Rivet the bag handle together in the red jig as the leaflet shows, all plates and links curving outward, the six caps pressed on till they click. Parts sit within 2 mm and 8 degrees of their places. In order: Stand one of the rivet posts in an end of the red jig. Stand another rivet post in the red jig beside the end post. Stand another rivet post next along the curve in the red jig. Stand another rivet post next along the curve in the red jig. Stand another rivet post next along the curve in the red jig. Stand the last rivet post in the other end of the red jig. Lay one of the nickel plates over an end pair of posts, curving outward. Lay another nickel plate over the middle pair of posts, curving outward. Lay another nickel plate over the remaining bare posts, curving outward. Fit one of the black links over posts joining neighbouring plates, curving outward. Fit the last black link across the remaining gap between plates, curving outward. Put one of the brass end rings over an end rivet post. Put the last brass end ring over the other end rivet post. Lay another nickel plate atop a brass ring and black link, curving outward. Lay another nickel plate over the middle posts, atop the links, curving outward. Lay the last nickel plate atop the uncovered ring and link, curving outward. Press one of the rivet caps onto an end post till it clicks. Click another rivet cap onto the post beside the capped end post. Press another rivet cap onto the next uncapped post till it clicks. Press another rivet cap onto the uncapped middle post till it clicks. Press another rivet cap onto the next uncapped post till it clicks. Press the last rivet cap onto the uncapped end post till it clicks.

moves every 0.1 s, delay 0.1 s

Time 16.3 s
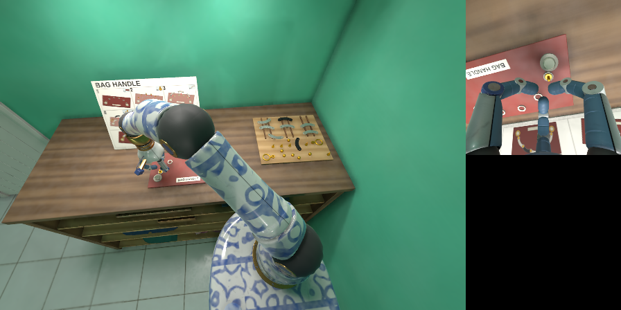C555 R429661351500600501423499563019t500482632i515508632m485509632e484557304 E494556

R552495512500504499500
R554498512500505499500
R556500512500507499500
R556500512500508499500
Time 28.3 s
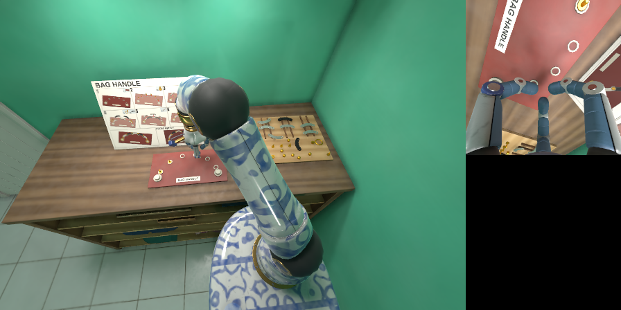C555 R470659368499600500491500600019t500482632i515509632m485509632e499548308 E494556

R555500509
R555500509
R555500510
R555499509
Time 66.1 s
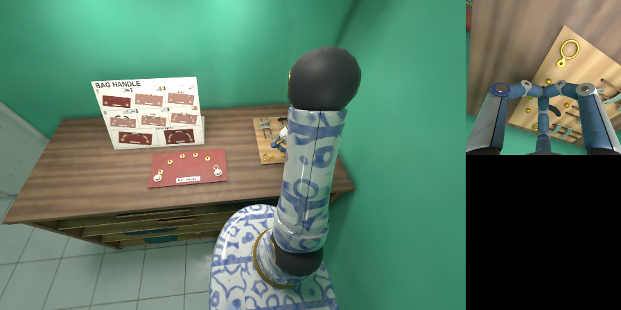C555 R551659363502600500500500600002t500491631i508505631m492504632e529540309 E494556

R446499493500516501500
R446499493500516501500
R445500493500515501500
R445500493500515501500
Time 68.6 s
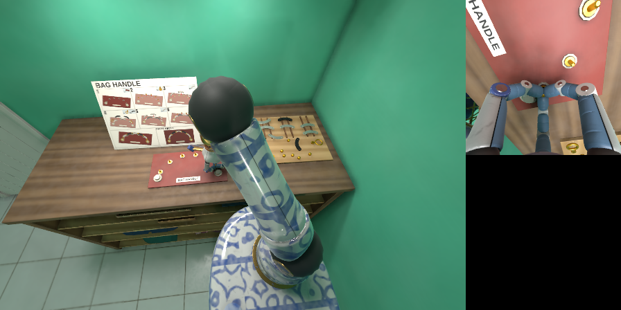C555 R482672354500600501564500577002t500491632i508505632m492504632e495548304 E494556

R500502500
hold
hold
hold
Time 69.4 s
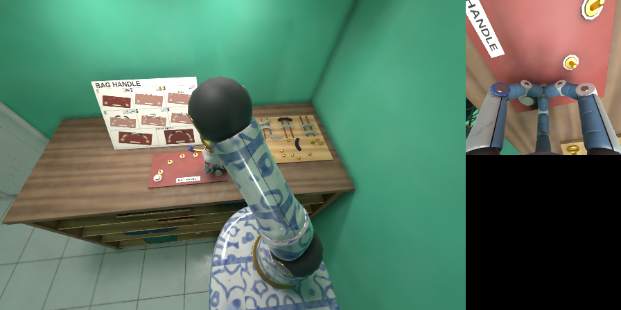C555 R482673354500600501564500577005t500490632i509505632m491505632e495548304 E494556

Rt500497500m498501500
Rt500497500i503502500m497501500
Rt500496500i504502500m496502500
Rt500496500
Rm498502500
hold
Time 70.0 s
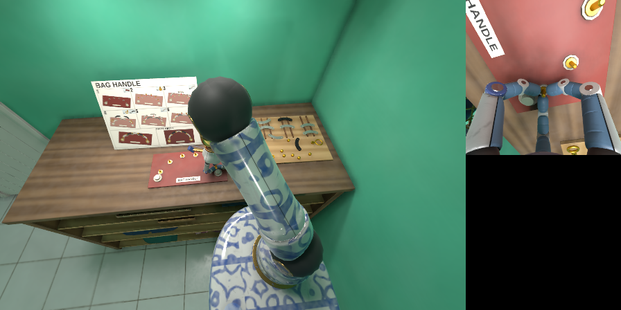C555 R482673354500600501564500577014t500485632i513507632m487507632e495548304 E494556

R500495500
R500488500t500500501
R502480501t500494501i505503500m495503500
R506473503t500493500i507504500m494504500e508489487
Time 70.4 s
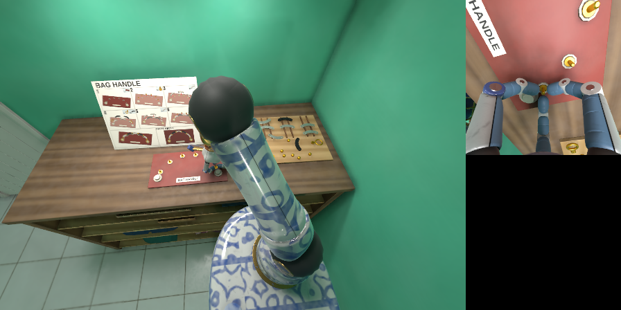C555 R482670354500600501564500577015t500484632i513508632m486508632e497546301 E494556

R516473507500499500500t500494500
R529480513499497500500t500497500
R540489519499495499500m498501500
R546495522500493499500
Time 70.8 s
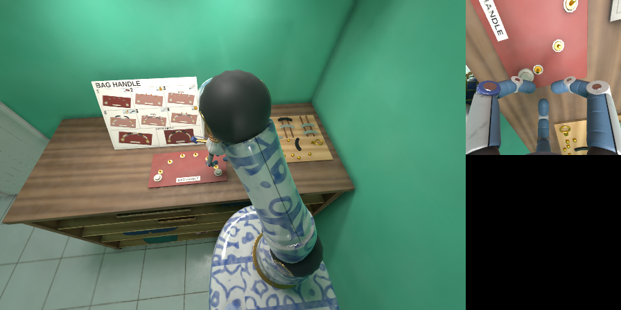C555 R491660358499600500561500579029t500477633i520511632m481511633e504542301 E494556

R548498522500490500500
R550499522500489500500
R550500522500489500500
R550500523500488499500
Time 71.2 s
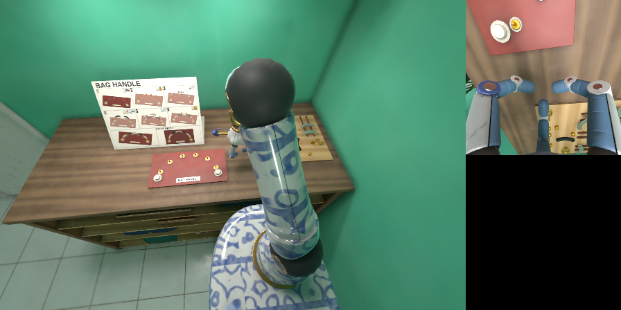C555 R512659367499600500549500587030t500477633i520511632m480512632e513543308 E494556

R551501523500488499500
R550500523500489500500
R550500523501489500500
R550500523501488500500
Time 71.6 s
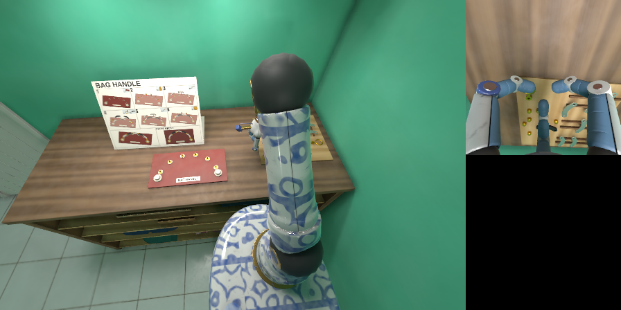C555 R534659377499600500533500594031t500477633i520511632m480512632e523546317 E494556

R550500523500488500500
R551500523500489500500e522515520
R550501522501489499500
R550501522501488499500
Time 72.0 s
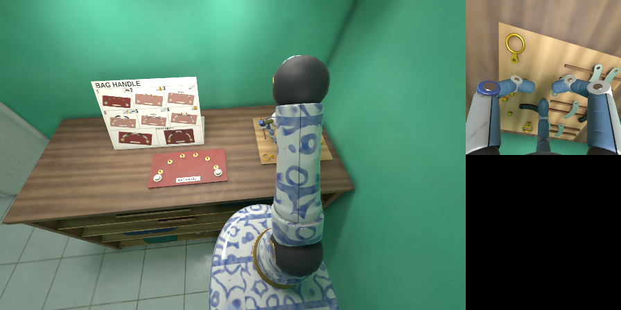C555 R556659387499600499516501599031t500477633i520511632m480512632e533553325 E494556

R550500523501488500500
R550500523501489500500
R550501523501490500500
R549501522501492500500
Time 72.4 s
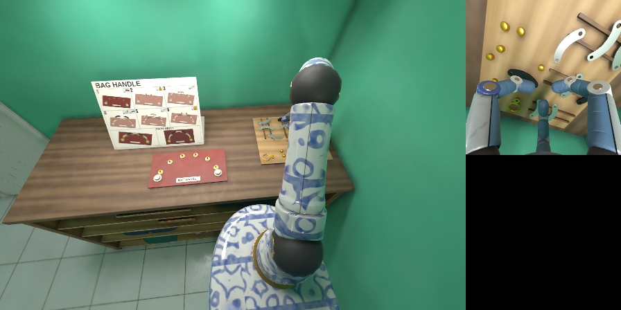C555 R578659396499600500499500600031t500477633i520511632m480512632e546563333 E494556

R544503520501494499500
R536505516
R524507512501499500500
R511509506
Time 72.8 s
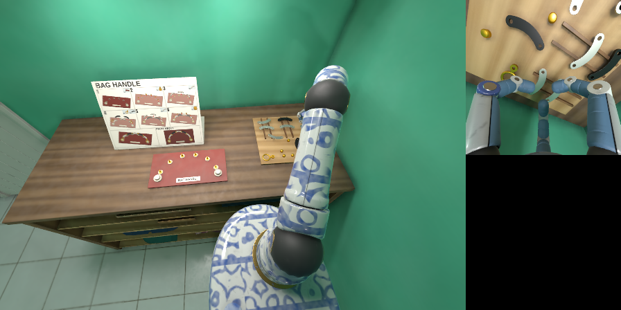C555 R595661404500600500491500600031t500477633i520511632m480512632e557575338 E494556

R503508501
R500505500
hold
hold
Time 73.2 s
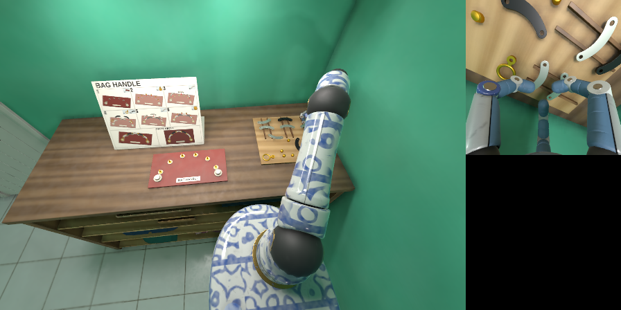C555 R597664405499600500491500600031t500477633i520511632m480512632e558576338 E494556

hold
R499505500
R500511500
R500516500
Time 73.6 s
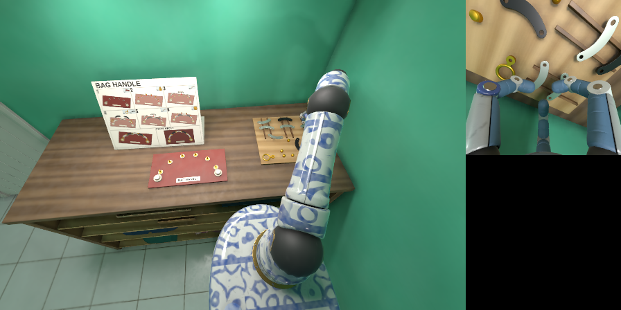C555 R597665405500600500491500600031t500477633i520511632m480512632e558577339 E494556

R500517499
R500514500
R500509500t500504500i498499500m502499500
R500504500t500506500i496498500m504497500
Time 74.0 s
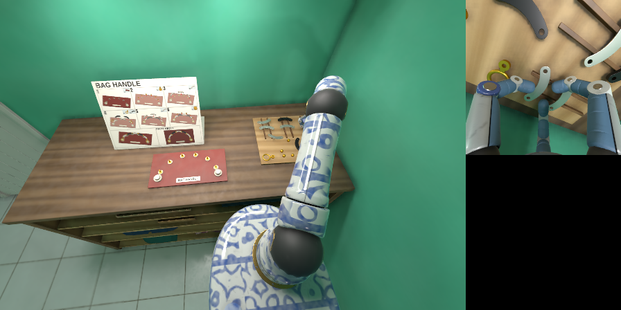C555 R597672405499600500491500600030t500477633i520511632m480512632e559580340 E494556

R500502500
Rt500504500i496498500m504498500
Rt500503500i496498500m504498500
Rt500498500i496498500m500500501
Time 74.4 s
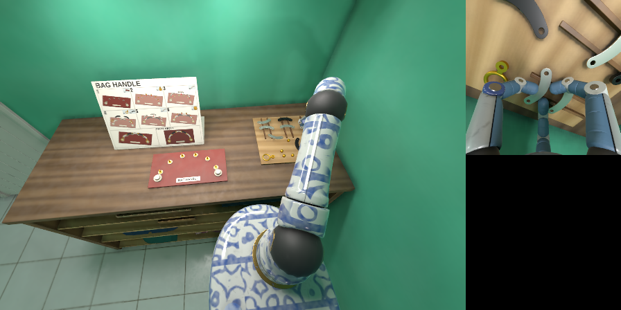C555 R597672405500600500491500600021t500483633i516510632m484509632e559580340 E494556

Rt500500499i498498499m502499499
Rt500502498i498498498m503498498
hold
R500499500i498498498
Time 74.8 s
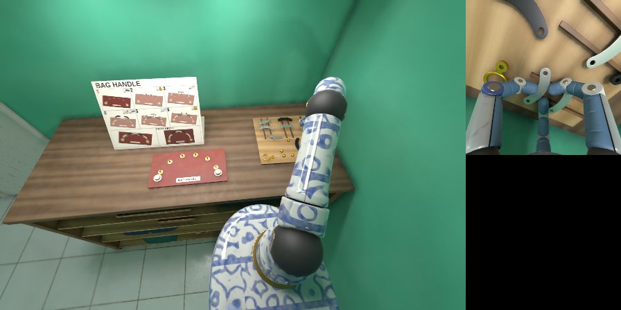C555 R597672405500600500491500600019t500482632i514509632m485509632e559580340 E494556

R500493500t500503499
R499485500m502497499
R497478499
R493475498
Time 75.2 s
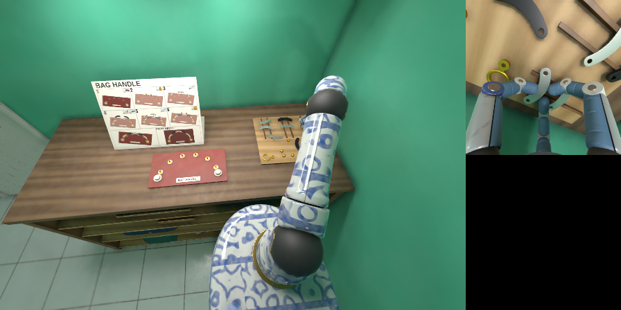C555 R597668405500600500491500600018t500482633i514509632m486509632e558577339 E494556

R482478495
R469484490499499499500
R459490488499497499500
R453494486500496500500e470475489
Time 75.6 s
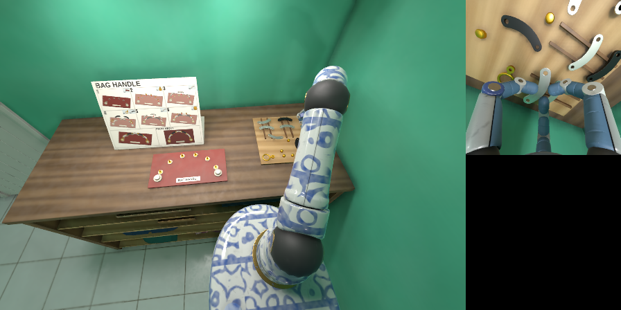C555 R587660402501600500490500600018t500482633i514509631m487509632e550566335 E494556

R449498485500494501500
R447499484499493500500
R447499485499491500500
R446499485499490500500
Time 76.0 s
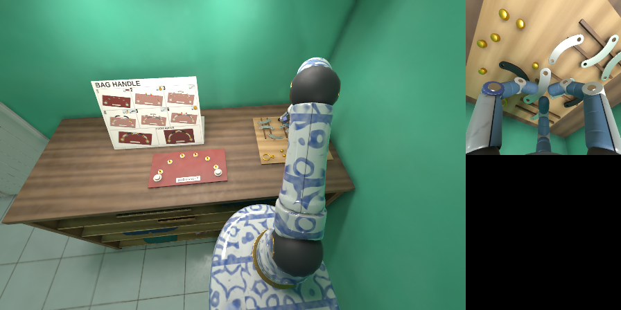C555 R565659396501600501481499598018t500482633i514509631m487509632e537556329 E494556

R446499485499490501500t500504497i500497499m500498499
R446499484499490501500
R447499485500490500500
R447500485500490500500
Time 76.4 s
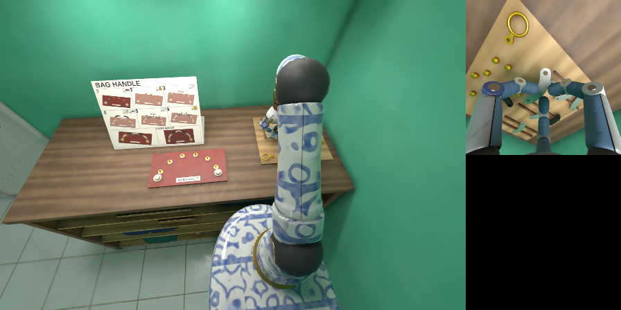C555 R542659389500600501466500594018t500482633i514509631m487509632e528550323 E494556

R447500484499490501500
R447500484499489501500
R447500484499490500500
R446499485500490500500
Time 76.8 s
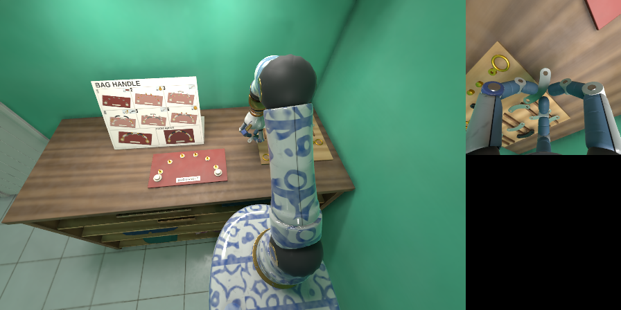C555 R519659383500600500452500588018t500482633i514509631m487509631e519548318 E494556

R447499485500490500500
R447500485500490501500
R447500485499490501500
R447500484499489500500e477503493
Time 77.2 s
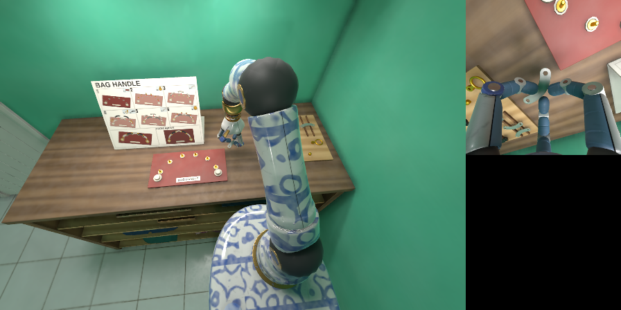C555 R496659377500600500440500580018t500482633i514509631m487509631e511547314 E494556

R447500484500489500500e476504493
R447500484500490501500i500497500m499498500
R447500485500490501500
R447500485500490501500
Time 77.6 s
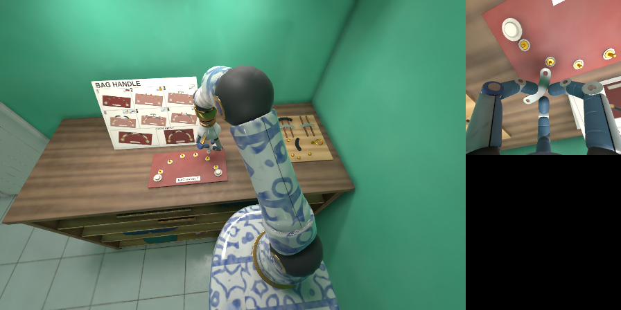C555 R473659370500600500428500569018t500482633i514509632m486509632e501550312 E494556

R446500484500490500500t500503498i500498500
R447499484500491500500
R447500485500492501500
R448501485500493501500
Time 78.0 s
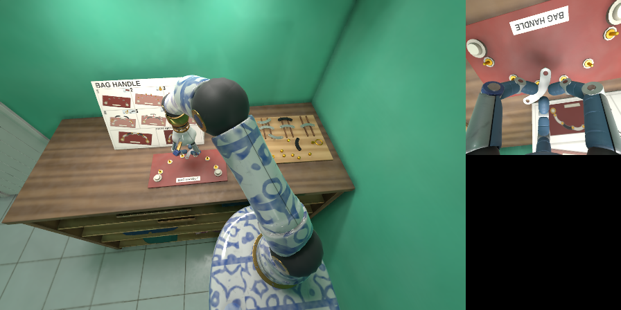C555 R449659364500600500419500558018t500482632i514509632m486509632e491555310 E494556

R450502486500495501500
R454504486500496501500
R464510489
R475515493
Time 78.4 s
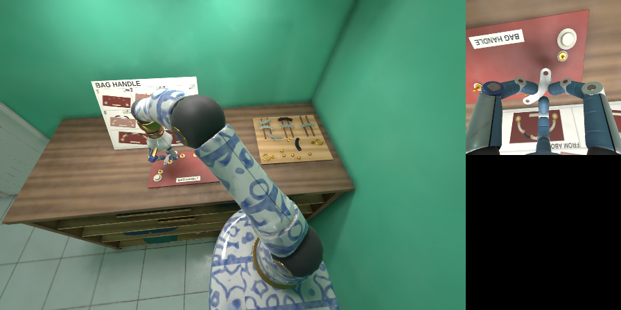C555 R428661358500600499415500552018t500482632i514509632m486509632e481563310 E494556

R487515496
R497512499
R501507500
R501503500
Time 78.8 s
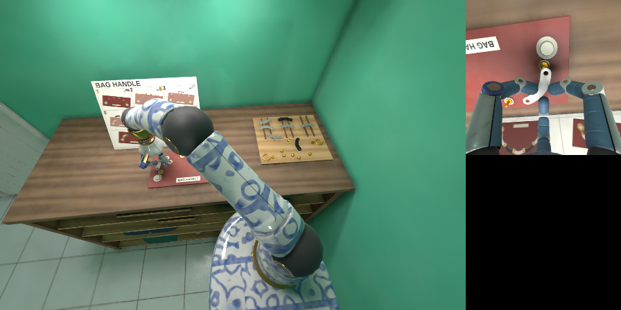C555 R424666357500600500415500552018t500482632i514509632m486509632e479567310 E494556

R500501500
hold
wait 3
R501499499
hold
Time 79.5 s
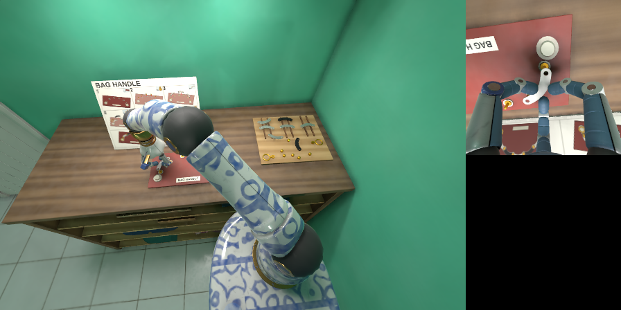C555 R424667357499600500415500552018t500482632i514508632m486509632e479567310 E494556

hold
hold
R500501499500499500500
R501502499500498500500
R501504499
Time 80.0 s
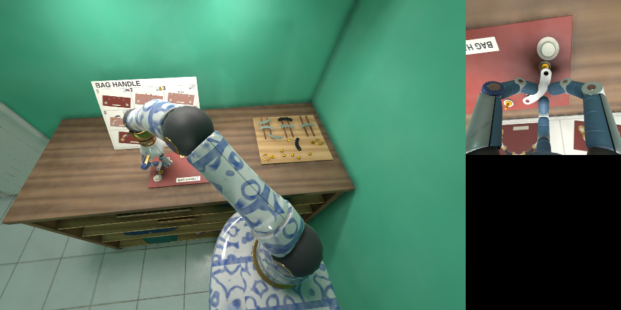C555 R424667357499600500414500551018t500482632i514508632m486509632e479567310 E494556

R500505500
R500506500i499498498
R500506500
R500506500
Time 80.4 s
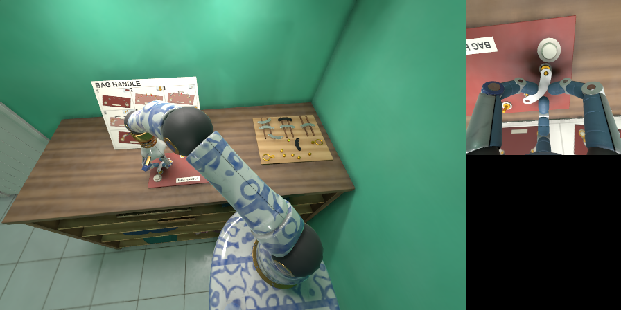C555 R424670357499600500414500551018t500482632i514508632m486509632e478568311 E494556

R500506500
R500506500
R501505500
R501503500
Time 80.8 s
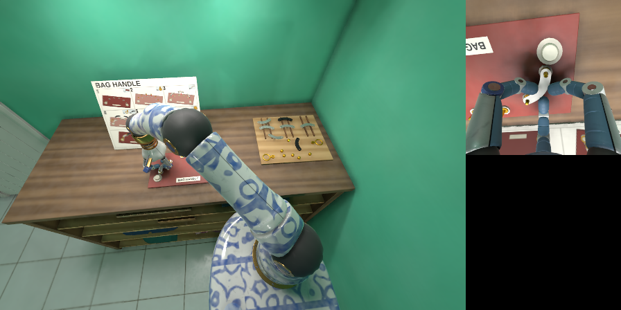C555 R424672357499600500414500551018t500482632i514508632m486509632e478569311 E494556

hold
hold
Rt500502499i499499500m499499500
Rt500501500i500499500
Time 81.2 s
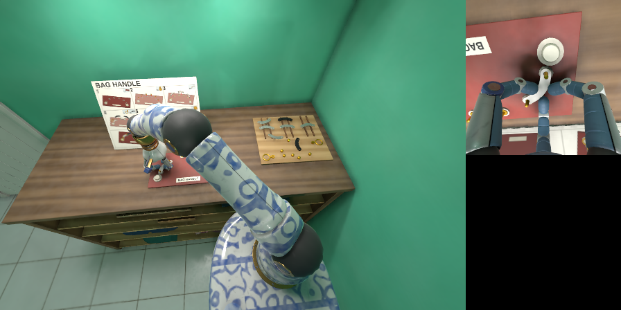C555 R424673357499600500414500551018t500482632i514509632m486509632e478569311 E494556

Rt500499500i501500500m499500500
Rt500498500i502501500m499501500
Rt500497500i502501500m498501500
Rt500497500i503502500m497502500
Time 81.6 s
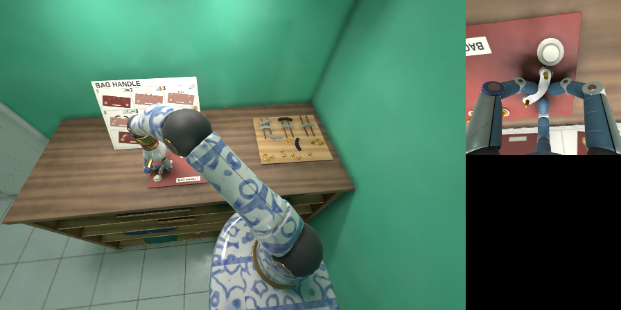C555 R424673357499600500414500551020t500481632i515509632m485509632e478569311 E494556

hold
Ri502501500m498501500
R500498500t500499500m498500500
R500491500i501500500
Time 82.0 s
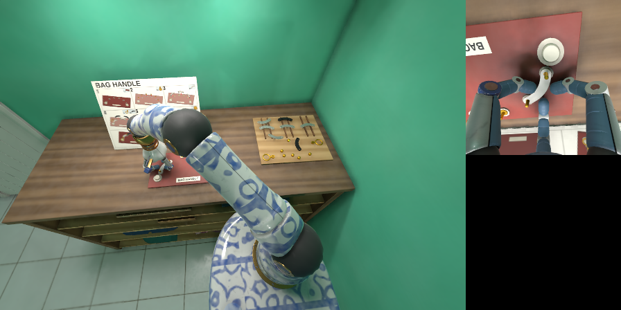C555 R424673357499600500414500551026t500479632i518511632m483511632e478569311 E494556

R501483500t500498500i502501501m498501501
R506475502
R513472505t500499500
R527477510
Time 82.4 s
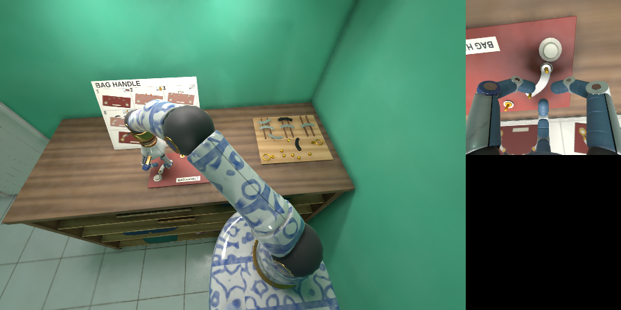C555 R426665357499600500414499551029t500477632i519511633m481511633e481564310 E494556

R539486514500501499500e520480499
R548493518500503499500
R551497519500504499500
R554499520500506500500
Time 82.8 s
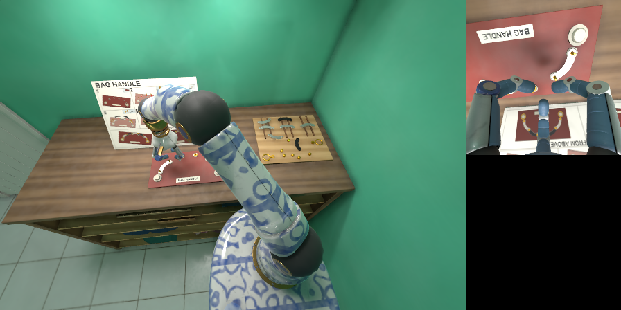C555 R443659363499600500415499553030t500477632i519511633m480512633e491556311 E494556

R554499520500508500500
R554499519500509499500
R554500519500510499500
R554500520500511499500
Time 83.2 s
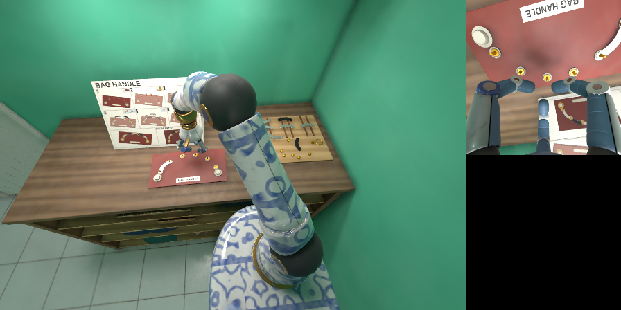C555 R467659371499600501422499563030t500477632i519511633m480512633e502551314 E494556

R554500520499510499500
R554500520499510500500
R554500520500510500500
R554499519500510499500
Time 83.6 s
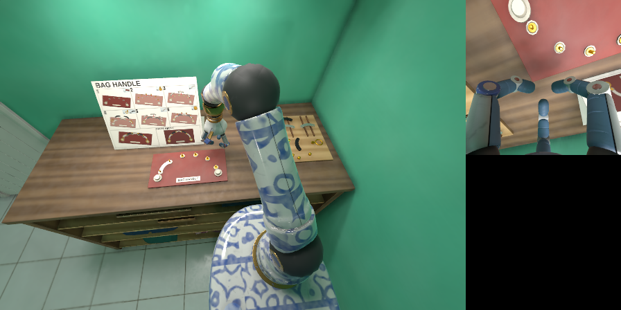C555 R490659380499600500433500574030t500477632i519511633m480512633e511550318 E494556

R554499519500510499500
R554500520500510500500e517503510
R554500520501511500500
R554500520501511499500
